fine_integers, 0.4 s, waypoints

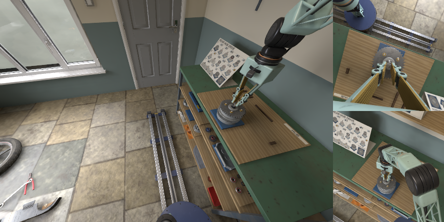R 637 398 182, 0 0 -100, 20 98 0, 18. Camera 25 272 647, 38 52 -77, 81 -59 0
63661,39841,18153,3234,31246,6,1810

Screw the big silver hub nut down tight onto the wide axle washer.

63695,39784,18045,13060,28567,-2,1151
